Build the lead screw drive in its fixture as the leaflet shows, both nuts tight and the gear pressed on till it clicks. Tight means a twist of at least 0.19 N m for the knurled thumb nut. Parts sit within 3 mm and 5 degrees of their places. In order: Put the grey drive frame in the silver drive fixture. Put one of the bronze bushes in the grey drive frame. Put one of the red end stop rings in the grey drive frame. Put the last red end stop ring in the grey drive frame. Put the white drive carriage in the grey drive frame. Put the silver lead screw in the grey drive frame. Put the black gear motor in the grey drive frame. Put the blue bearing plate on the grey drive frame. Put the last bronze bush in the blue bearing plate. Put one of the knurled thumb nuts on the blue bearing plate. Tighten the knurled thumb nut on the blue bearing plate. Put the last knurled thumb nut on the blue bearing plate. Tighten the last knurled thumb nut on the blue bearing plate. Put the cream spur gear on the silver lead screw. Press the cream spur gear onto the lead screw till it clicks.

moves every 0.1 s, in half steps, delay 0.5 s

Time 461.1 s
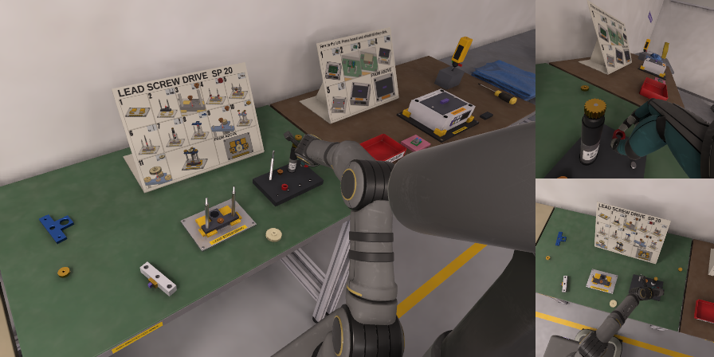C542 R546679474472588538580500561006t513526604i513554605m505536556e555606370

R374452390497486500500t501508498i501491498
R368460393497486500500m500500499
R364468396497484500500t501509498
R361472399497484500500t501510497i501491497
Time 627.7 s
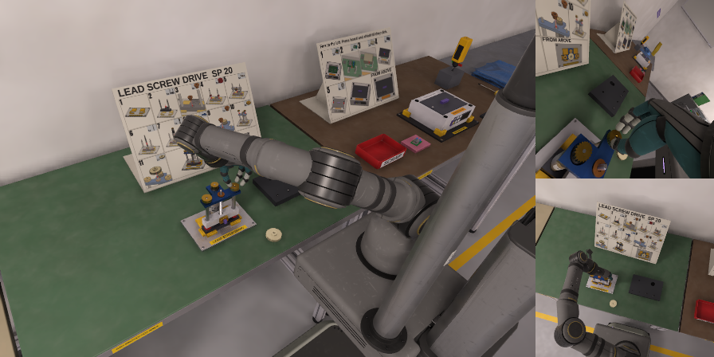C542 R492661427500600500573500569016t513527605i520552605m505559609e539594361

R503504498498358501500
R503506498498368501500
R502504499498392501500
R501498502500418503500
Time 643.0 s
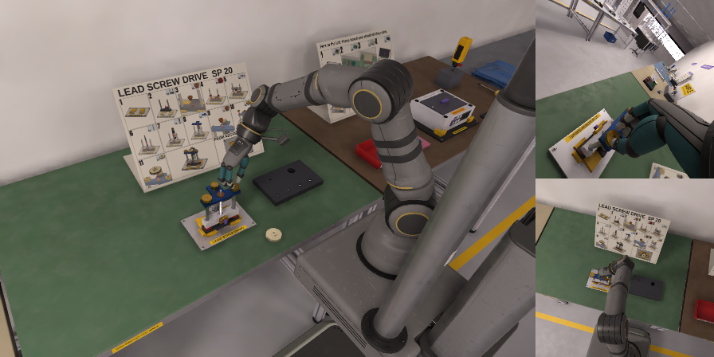C542 R492661427500600501446500416012t513527605i520552605m505552605e550580401

R500514500
R501518502500482500500
R502518503500508500500
R502518503501536502500m500501501
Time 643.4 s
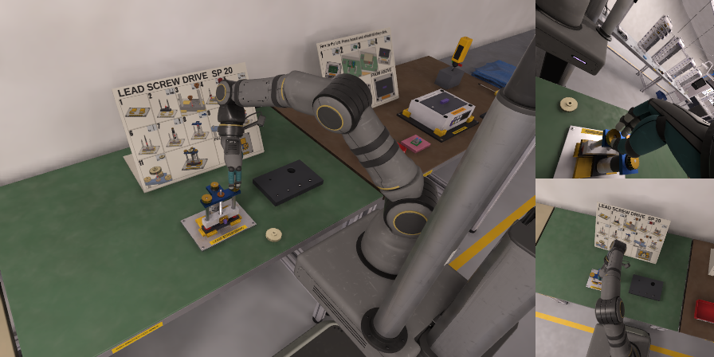C542 R492661427500600500526500403012t513527605i520552605m505552605e539591405

R501516504502560499500i500500501
R501516504502580499500m500502503
R501516504502588499500t500501499
R501516504500592500500t501501499
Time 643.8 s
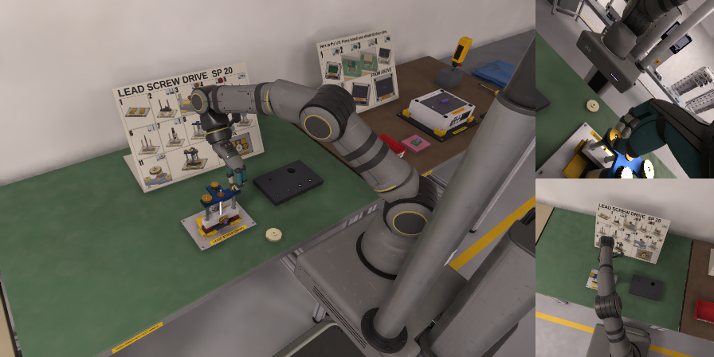C542 R492662427500600499559499419012t513527605i520552605m505551604e537593406

R499516506500594500500m500502504
R499516506499594498500i500502500m501503504
R499516506500590497500t502502500
R501516507500568497500t503502500m500504504
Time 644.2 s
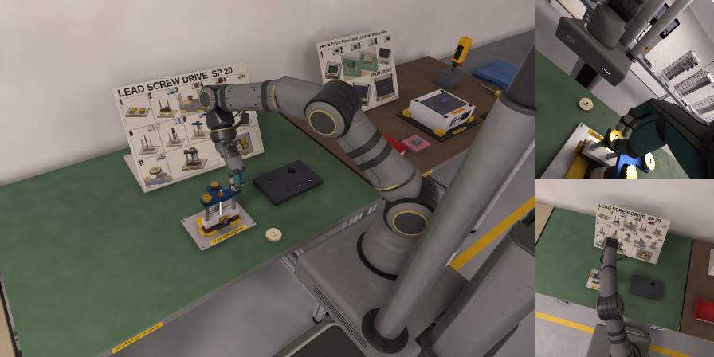C542 R493663427500600500532500405012t512526605i520550605m505551603e541589407

R499518508500542497500m500504504
Ri500499500
R499518508t504501501m499504505
hold
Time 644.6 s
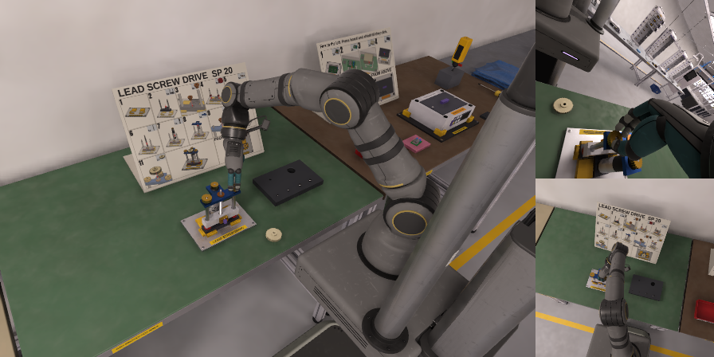C542 R493662426499600499483499401012t511526604i520552605m506550604e548583405

Rm499505505
R499516508502500499500t503501500m499505504
R499508508502492499500
R499502508502488499500m499506504
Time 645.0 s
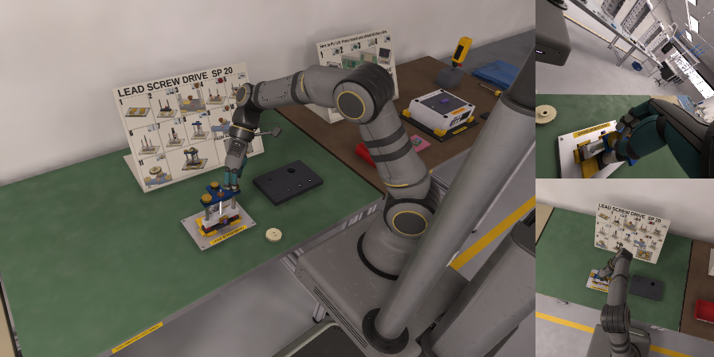C542 R493662426499600499462499407012t511527604i520552605m506551604e550581404

R498498507500490497500
R497496505502480499500t499500500
R497498502502450499500t498499500m499504502e468524505
R498498501502418499500m499503501
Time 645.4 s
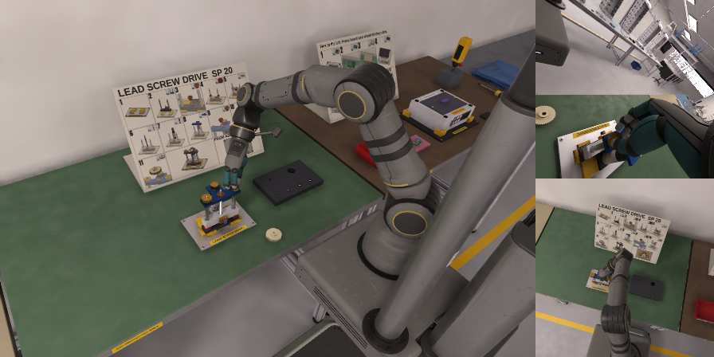C542 R493662426499600499463499407011t513527605i520551605m506551605e550581404

R500498500502396499500m500497498
R500498500500388500500m501496497
R501500502500386500500m501496497
R500504503499402498500
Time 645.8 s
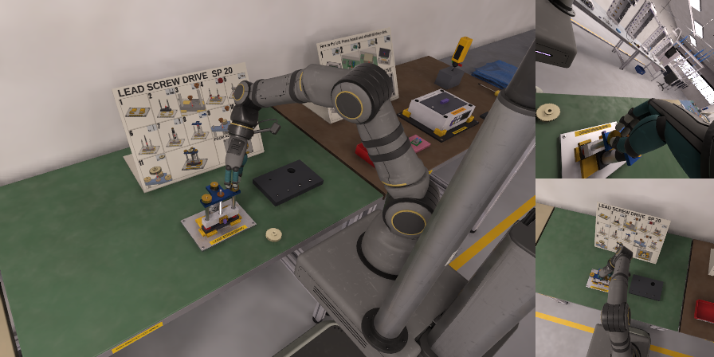C542 R493661427499600500472499404013t515528605i520551605m505555608e548582405

R500512503499436498500
R500518500500472500500
R501518502500498500500
R501518502502522499500e500500497
